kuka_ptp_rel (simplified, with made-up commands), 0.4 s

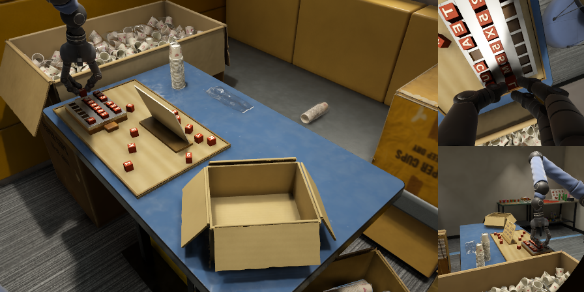R joints -26 132 10 118 -44 26 27, 639 -455 838, 3 15 -99, -44 89 12, 10, tips 0 -17 176, 15 20 178, -15 10 175. Torso joints 484. Base. Camera -432 -1117 1492, 77 13 -62, 16 -99 0

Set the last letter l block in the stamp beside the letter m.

PTP_REL {A1 -1.18, A2 0.30, A3 0.18, A4 -0.63, A5 0.26, A6 0.24, A7 -0.68}
GRIP(0.5)
